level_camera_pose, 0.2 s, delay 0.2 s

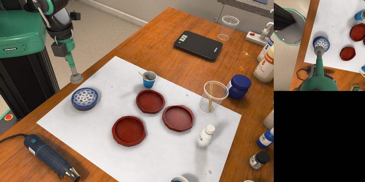R -176 502 489, 8 100 -3, 98 -8 -18, 40. Camera 615, 4 75 66, 100 -6 0
R456626372508600497598492482040

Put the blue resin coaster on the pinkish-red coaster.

R455623373507600497598493482040
